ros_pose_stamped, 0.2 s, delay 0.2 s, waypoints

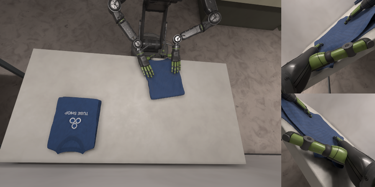R 628 -135 759, 35 18 -92, 82 41 40, 96, tips 123 3 33, 27 144 97, 5 153 102, -18 145 97, -39 125 83. L 583 78 762, 39 -1 -92, -92 4 -39, 96, tips 123 -3 33, 27 -142 98, 5 -152 103, -18 -145 97, -38 -125 83. Base. Camera 1150 -282 1740, -31 9 -95, 0 100 10
right_pose: {position: {x: 0.6282, y: -0.1348, z: 0.7591}, orientation: {x: 0.516, y: 0.832, z: 0.172, w: 0.105}}
right_gripper: {position: 0.0960}
right_thumb: {thumb_x: 0.1226, thumb_y: 0.0032, thumb_z: 0.0327}
right_index: {index_x: 0.0271, index_y: 0.1436, index_z: 0.0965}
right_middle: {middle_x: 0.0045, middle_y: 0.1530, middle_z: 0.1021}
right_ring: {ring_x: -0.0178, ring_y: 0.1455, ring_z: 0.0970}
right_little: {little_x: -0.0386, little_y: 0.1253, little_z: 0.0827}
left_pose: {position: {x: 0.5830, y: 0.0785, z: 0.7616}, orientation: {x: -0.680, y: 0.705, z: -0.141, w: 0.142}}
left_gripper: {position: 0.0960}
left_thumb: {thumb_x: 0.1225, thumb_y: -0.0030, thumb_z: 0.0326}
left_index: {index_x: 0.0265, index_y: -0.1423, index_z: 0.0981}
left_middle: {middle_x: 0.0047, middle_y: -0.1522, middle_z: 0.1027}
left_ring: {ring_x: -0.0177, ring_y: -0.1448, ring_z: 0.0975}
left_little: {little_x: -0.0383, little_y: -0.1251, little_z: 0.0829}
base: {forward: 0.0000, left: 0.0000, turn_left: 0.000}

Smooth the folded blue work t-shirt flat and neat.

right_pose: {position: {x: 0.6282, y: -0.1348, z: 0.7791}, orientation: {x: 0.516, y: 0.833, z: 0.169, w: 0.103}}
right_thumb: {thumb_x: 0.1227, thumb_y: 0.0025, thumb_z: 0.0325}
right_index: {index_x: 0.0270, index_y: 0.1432, index_z: 0.0969}
right_middle: {middle_x: 0.0045, middle_y: 0.1518, middle_z: 0.1035}
right_ring: {ring_x: -0.0177, ring_y: 0.1453, ring_z: 0.0972}
right_little: {little_x: -0.0386, little_y: 0.1249, little_z: 0.0836}
left_pose: {position: {x: 0.5830, y: 0.0785, z: 0.7816}, orientation: {x: -0.681, y: 0.706, z: -0.138, w: 0.139}}
left_thumb: {thumb_x: 0.1225, thumb_y: -0.0027, thumb_z: 0.0325}
left_index: {index_x: 0.0266, index_y: -0.1415, index_z: 0.0990}
left_middle: {middle_x: 0.0046, middle_y: -0.1495, middle_z: 0.1054}
left_ring: {ring_x: -0.0177, ring_y: -0.1446, ring_z: 0.0977}
left_little: {little_x: -0.0383, little_y: -0.1248, little_z: 0.0838}
base: {forward: 0.0004, left: 0.0002, turn_left: 0.000}
